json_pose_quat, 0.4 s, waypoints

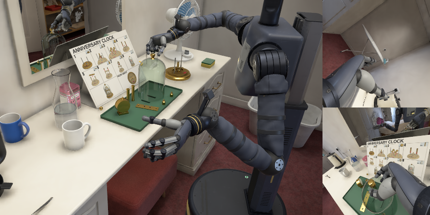R 514 -194 232, 14 81 -57, 98 -18 0, 23, tips 15 20 124, 15 73 125, 6 43 74, -10 40 66, -22 39 60. L 448 562 290, 97 20 12, 19 -98 10, 96, tips 15 12 123, 21 -106 124, 4 -106 125, -13 -107 122, -28 -104 102. Camera 373 1229 762, 5 -86 -51, -99 -9 5
{"right": {"position": [0.514, -0.194, 0.232], "rotation": [0.297, -0.680, -0.569, -0.353], "gripper": 0.023, "thumb": [0.015, 0.020, 0.124], "index": [0.015, 0.073, 0.125], "middle": [0.006, 0.043, 0.074], "ring": [-0.010, 0.040, 0.066], "little": [-0.022, 0.039, 0.060]}, "left": {"position": [0.448, 0.562, 0.290], "rotation": [0.039, -0.656, -0.103, -0.747], "gripper": 0.096, "thumb": [0.015, 0.012, 0.123], "index": [0.021, -0.106, 0.124], "middle": [0.004, -0.106, 0.125], "ring": [-0.013, -0.107, 0.122], "little": [-0.028, -0.104, 0.102]}}

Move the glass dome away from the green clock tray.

{"right": {"position": [0.516, -0.181, 0.221], "rotation": [0.295, -0.678, -0.571, -0.356], "little": [-0.021, 0.039, 0.060]}, "left": {"position": [0.447, 0.562, 0.290]}}
